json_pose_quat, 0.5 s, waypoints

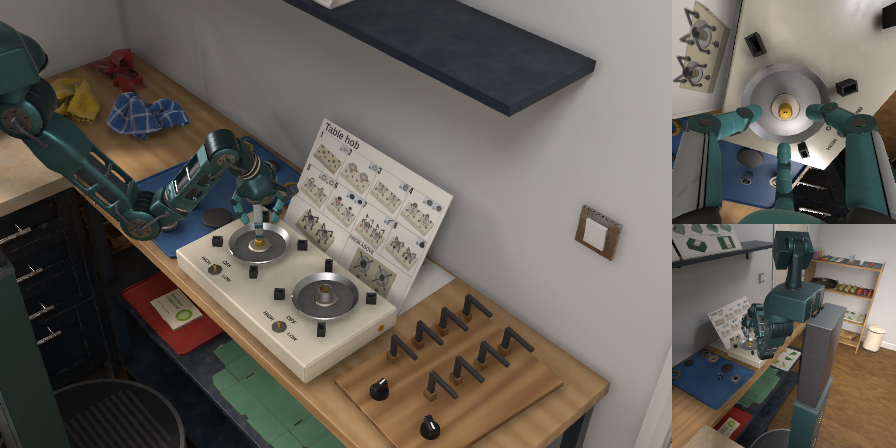R 443 -273 135, 1 -1 -100, -99 13 -1, 59, tips 0 -38 152, 33 19 152, -32 19 153. Base. Camera -404 -1516 1343, 51 59 -63, 76 -66 0
{"arm": {"position": [0.443, -0.273, 0.135], "rotation": [0.001, 0.661, -0.750, 0.006], "gripper": 0.059, "thumb": [0.000, -0.038, 0.152], "index": [0.033, 0.019, 0.152], "middle": [-0.032, 0.019, 0.153]}, "base": [0.000, 0.000, 0.000]}

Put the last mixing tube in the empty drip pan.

{"arm": {"position": [0.446, -0.064, 0.126], "rotation": [-0.003, 0.821, -0.571, 0.011], "middle": [-0.032, 0.019, 0.152]}}
